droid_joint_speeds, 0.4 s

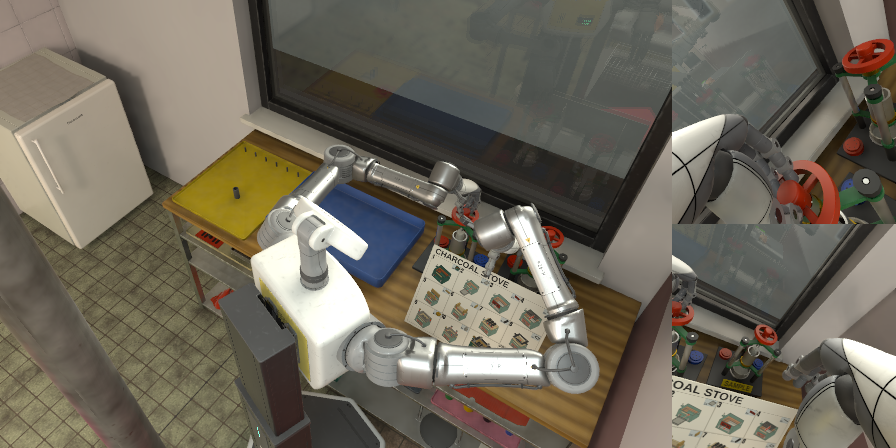R joints 81 65 -39 117 -104 102 -117, 530 -178 1255, 0 0 -100, 100 0 0, 104, tips 9 -10 133, 25 112 135, 6 113 135, -11 113 131. L joints 70 46 -63 104 46 -79 72, 730 118 1077, 3 -3 -100, -100 2 -3, 16, tips 16 -32 134, 27 -66 135, 5 -62 134, -11 -46 60. Torso joints 777. Base. Camera -354 -675 2407, 39 55 -74, 82 -58 -1

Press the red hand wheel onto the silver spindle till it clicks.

[0.00, -0.01, 0.00, -0.02, -0.01, 0.00, -0.01, 0.00, 0.000, 0.000, 0.000, 0.000, 0.000, 0.000, 0.000, 0.000, 0.000, 0.000, 0.000, 0.000, -0.02, -0.01, -0.01, -0.02, -0.02, 0.02, 0.00, 0.99, 0.003, 0.003, 0.002, 0.000, -0.005, 0.005, 0.000, 0.000, 0.000, 0.000, 0.000, 0.000, -0.001, 0.000, 0.000, 0.002]
